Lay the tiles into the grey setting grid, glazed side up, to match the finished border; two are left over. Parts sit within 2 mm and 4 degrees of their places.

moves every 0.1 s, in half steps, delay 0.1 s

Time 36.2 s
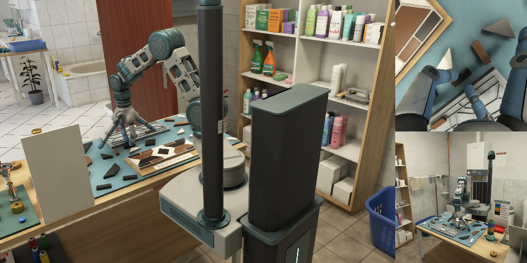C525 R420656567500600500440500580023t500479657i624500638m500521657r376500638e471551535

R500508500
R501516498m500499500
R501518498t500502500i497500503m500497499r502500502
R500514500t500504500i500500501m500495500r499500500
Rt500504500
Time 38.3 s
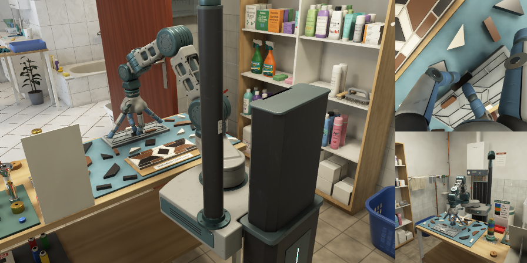C525 R430649579499600500440500580012t500484657i620500642m500515657r381500642e479549538

R574500589499502502500
R566500579499502502500
R554504566
R536514546
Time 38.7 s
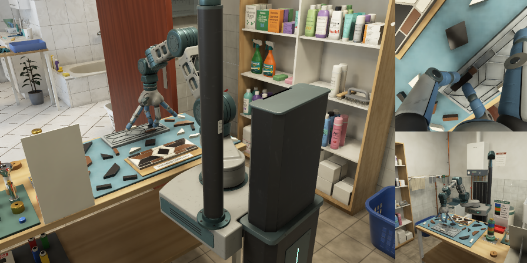C525 R445648598498600498441500581012t500484657i620500642m500515657r381500642e486552548

R522524528
R511518513
hold
hold
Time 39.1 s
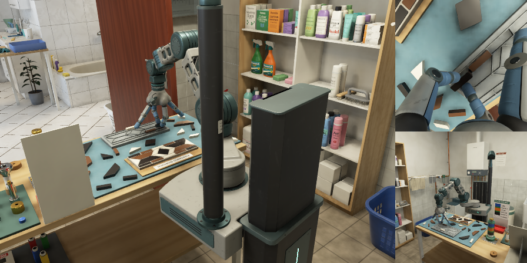C525 R450652605498600498441501581012t500484657i620500642m500515657r381500642e488555552

R498500499
hold
R500500500
R500502500
R500506500499502502500
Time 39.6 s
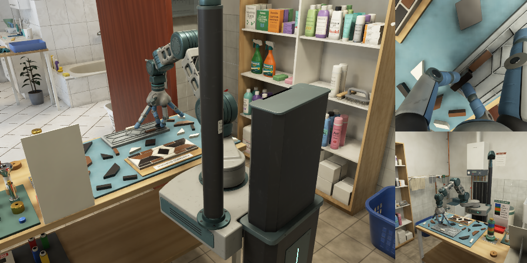C525 R450652605498600498441500581012t500484657i620500642m500515657r381500642e488555552

R500512500
R500514500
R500512500
R500508500
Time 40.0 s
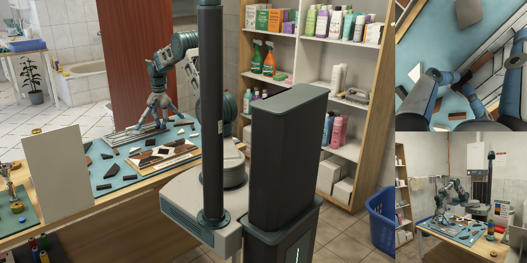C525 R450655605498600498442500581012t500484657i620500642m500515657r381500642e487555553

R500506500t500502499m500499500
hold
R502500501
R502500501
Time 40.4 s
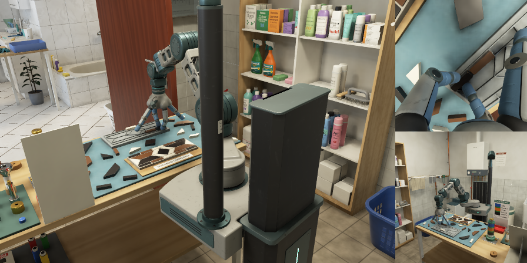C525 R450656605498600498442500581012t500485657i620500642m500516657r381500642e487556553

Rm500497499
hold
hold
R500492500
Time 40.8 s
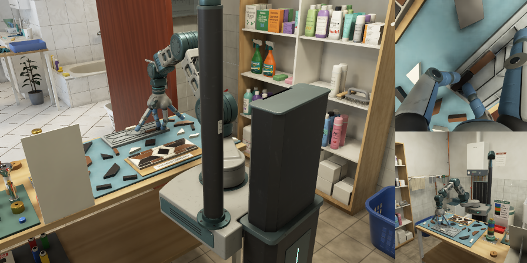C525 R450656605497600498442500581012t500485657i620500642m500516658r381500642e487556554

R500488500
R500490500
hold
hold
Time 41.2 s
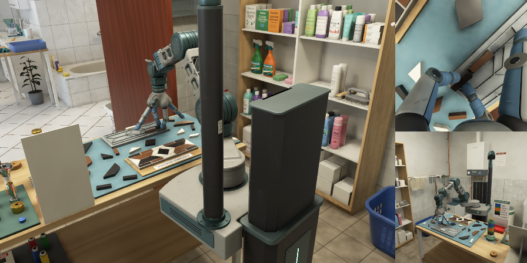C525 R451654605497600498442500581012t500485657i620500642m500516658r381500642e488555553

hold
R498504499
R498506499
R498508499
R500506500502500501500
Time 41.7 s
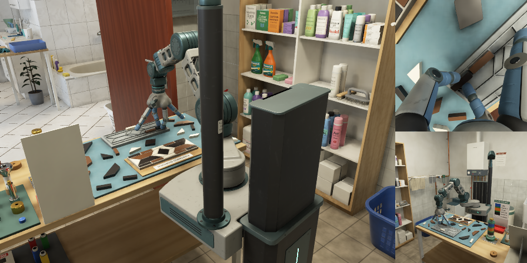C525 R450655605498600498442500581012t500485657i620500642m500516658r381500642e487556553

hold
R502500501
hold
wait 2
Rt500501500m500498499
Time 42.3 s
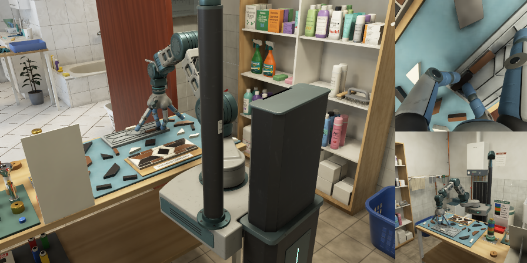C525 R450656605497600498442500581012t500485657i620500642m500516658r381500642e487556553

Rt500499500m500499500
Rt500498500m500502500
Rt500496500m500504500
Rt500497500
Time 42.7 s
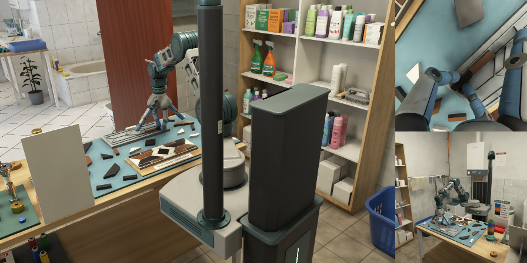C525 R450656605497600498442500581015t500483657i620500642m500517658r381500642e487556553

Ri501500499m500503500r498500499
Ri503500497r497500497
Rr496500497
R500494500i503500497r497500497
R500480500r498500498
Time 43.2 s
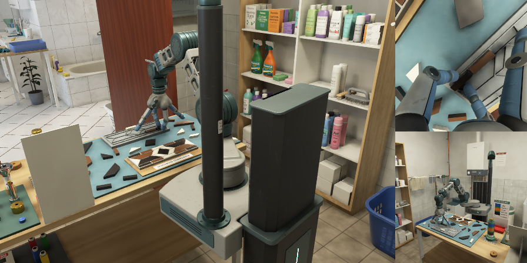C525 R450656605497600498442500581021t500480657i622500640m500520658r378500640e487556553

R507470497500502500500t500499500m500501500
R515466493500504500500i501500499r499500499
R532474486500508497500t500499500e530482482
R549486476500512497500
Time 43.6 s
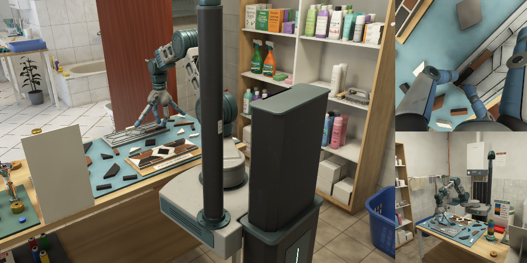C525 R452650604497600499443499582022t500480657i623500639m500521658r376500639e489553551

R569496468501516498500
R584500462501518498500
R592500457501520498500
R593500456500520497500
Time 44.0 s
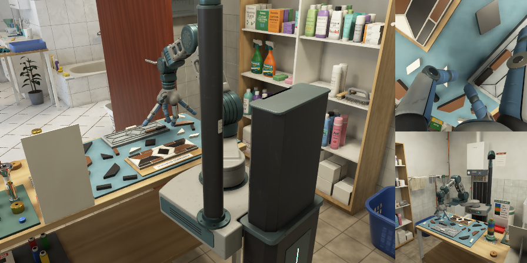C525 R465649598498600500452499588023t500479657i624500638m500521658r376500638e499548545

R586508458500520497500
R574520465498518499500
R559530473498514499500
R539532483
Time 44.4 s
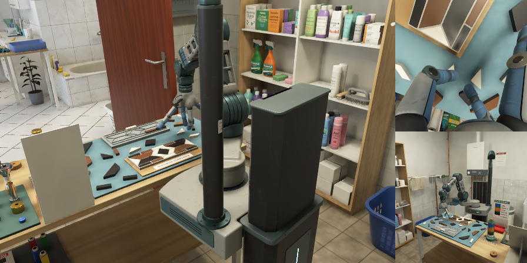C525 R484651590499600500465499594023t500479657i624500638m500521658r376500638e510543537

R521526491501504498500
hold
hold
hold
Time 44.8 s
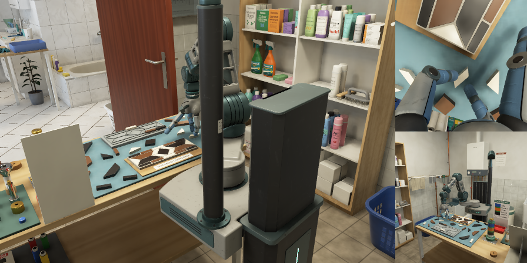C525 R489656587500600501469499595023t500479657i624500638m500521658r376500638e512543538

hold
R500510500
R500518500498500499500m500498499
R500518500t500502499i499500501m500496498r501500501
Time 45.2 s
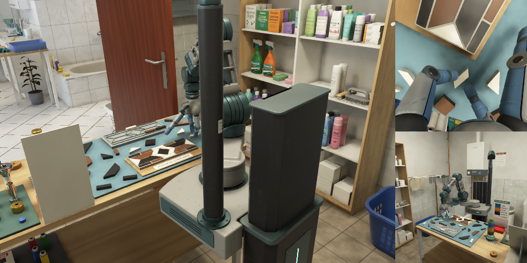C525 R489657587500600500469500595023t500479657i624500638m500521658r376500638e512543538

R500514500t500504500i500500499m500495500r500500499
R500508500t500504500
Rt500504501i501500499m500497501r499500499
Rt500504500m500495500
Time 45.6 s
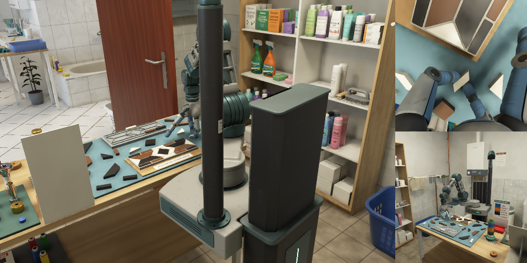C525 R489659588500600500469500595015t500483657i623500638m500517658r377500638e511544540

Rt500499500m500495500
Rt500502499i499500501m500496498r501500501
Ri496500504r504500504
R501498498i494500505m500498498r506500505
R500492500
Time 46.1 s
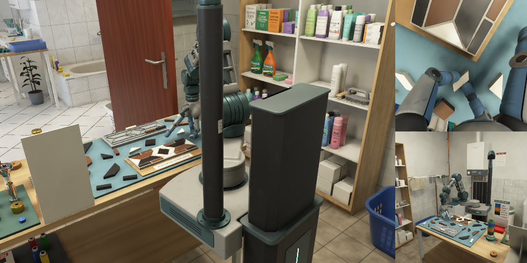C525 R489659588500600500469500595012t500483658i623500639m500515658r377500639e511544540

R500482500
R497474500i497500502r503500502
R488466503500504500500
R471464509499508502500
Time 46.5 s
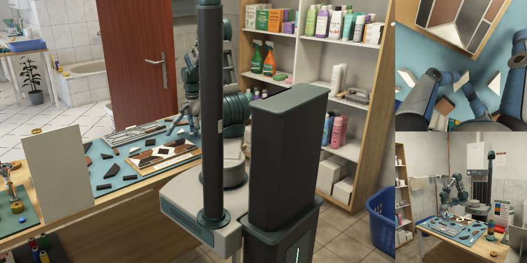C525 R489656587500600500469500595012t500484658i618500643m500516658r382500643e512543538

R444466517499514502500
R422474523500518500500
R397486530500524500500
R382496534500530503500
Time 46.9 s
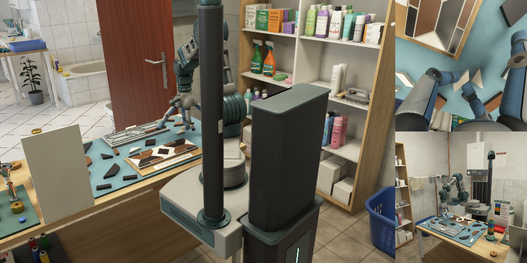C525 R479649590500600500478500598012t500484658i616500644m500516658r384500644e507543538

R376500537500532503500
R374500535500530503500
R374500535500530503500
R378500536502530501500e422546533
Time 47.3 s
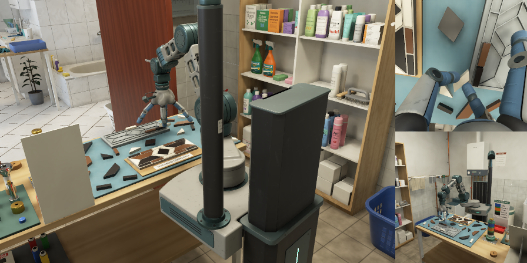C525 R453649598499600499500501600012t500484658i616500644m500516658r384500644e490549546

R394500532502526501500
R411504525502522504500
R437514519502516504500
R462524512502510501500
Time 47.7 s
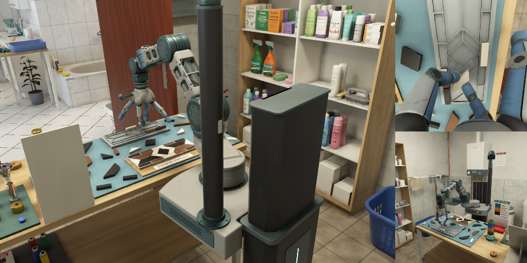C525 R430649604498600500520501598012t500484658i616500644m500516658r384500644e474558552

R483518507
hold
hold
R502500501502500501500
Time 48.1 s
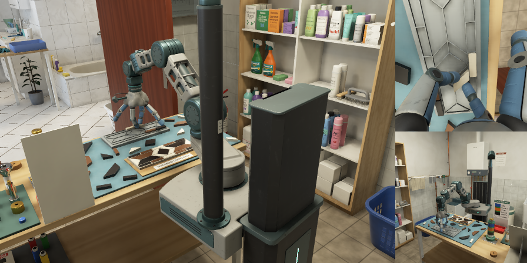C525 R425652605498600500524500597012t500484658i616500644m500516658r384500644e470562553

R500500500
hold
R501504498
R500510500
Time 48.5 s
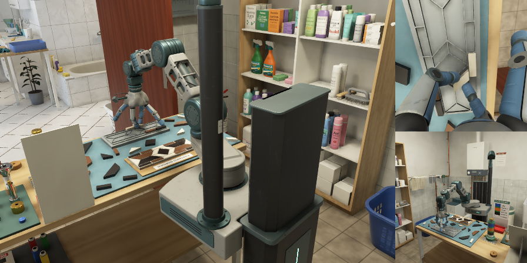C525 R425652605497600501524500597012t500484658i616500644m500516658r384500644e470562553

R500514500
R500512500
R500510500
R500506500
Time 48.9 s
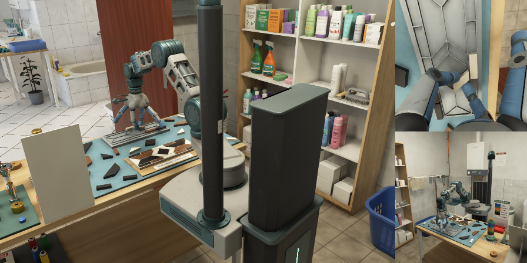C525 R425655605497600501524500597012t500484658i616500644m500516658r384500644e470562553

hold
R503500500
hold
hold
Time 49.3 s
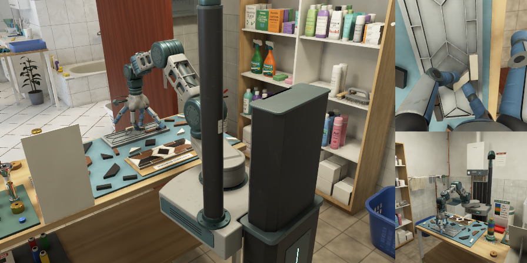C525 R425656605497600501524500597012t500484658i616500644m500515658r384500644e469563554

hold
Rm500498499r500500501
R500500500t500501500m500499500
Rt500499500m500501500r501500500
Rt500496500m500503500r501500500
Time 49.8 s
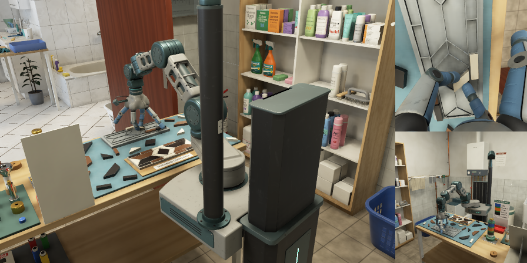C525 R425656605497600501524500597013t500484658i616500644m500516658r383500645e470563554

Rt500496500m500504500
Rr499500499
Rt500499500i504500497m500502500r495500496
hold
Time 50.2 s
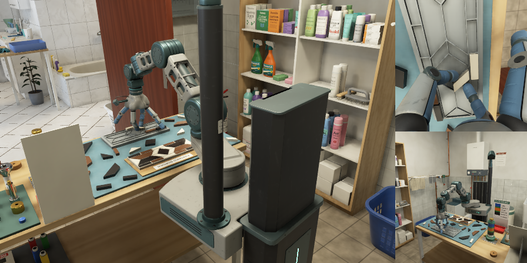C525 R425656605497600501524500597020t500480658i616500644m500519658r384500645e470563554

R500498500
R500486500m500501500
R502474501t500499500i502500499m500502500r499500499
R510468507i503500498m500501500r498500498
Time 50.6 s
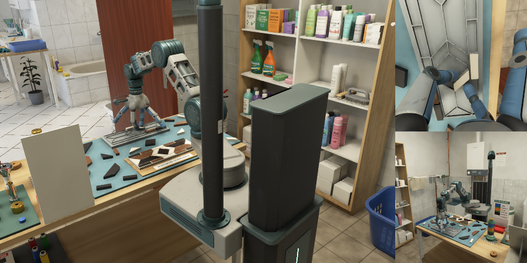C525 R425655605497600501524500597021t500480658i620500642m500520658r380500642e470562553

R518470516500498500500i503500497r497500498
R536480533498494499500r497500498
R551492546498492499500
R567500560498490499500i501500499r499500499
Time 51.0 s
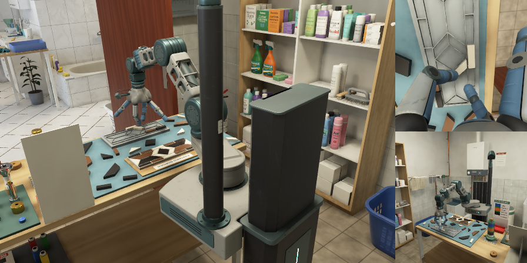C525 R429649609497600501522500597023t500479658i623500639m500521658r377500639e473561554

R577500567500488497500
R581502572500486497500
R579504571500488497500
R571516563501490498500
